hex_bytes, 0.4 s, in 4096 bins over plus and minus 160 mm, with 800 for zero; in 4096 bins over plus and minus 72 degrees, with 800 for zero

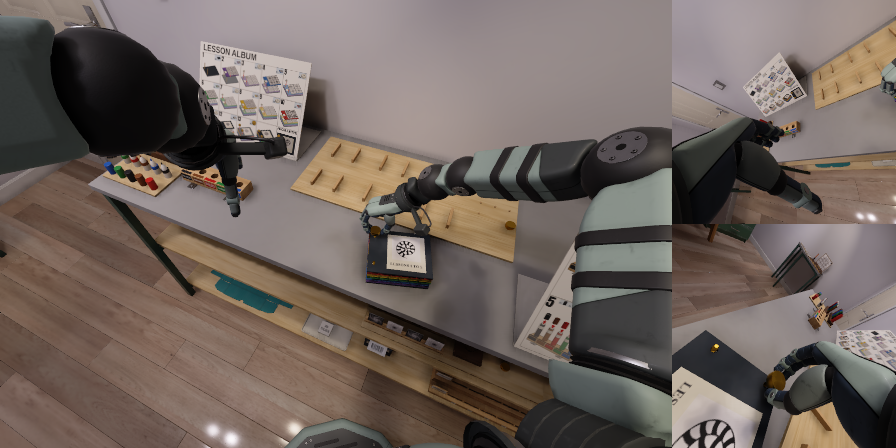R 99 578 454, -1 100 -1, -94 -1 33, 20, tips 12 24 104, 20 57 105, 6 56 105, -9 36 47. L -148 305 322, 0 100 0, 21 0 -98, 81, tips 13 10 103, 18 -89 104, 3 -89 105, -11 -90 102. Base. Camera 1457, 0 77 63, 100 0 0

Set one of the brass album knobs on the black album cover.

7FB7FB850800800800F4780B83B7F18077E47F17F57E97F4800800800800800800800800800000800800800800800800800800800800800800800800800
